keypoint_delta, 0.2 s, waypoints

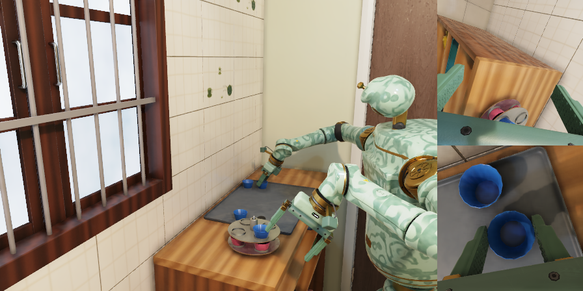R 202 574 1646, -44 86 25, 50 0 87, 54. L 172 445 820, -54 82 15, -79 -57 22, 110. Base. Camera 609, 0 23 97, 100 1 0

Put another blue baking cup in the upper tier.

R500479498502501497493501492 L500500500 B500500500
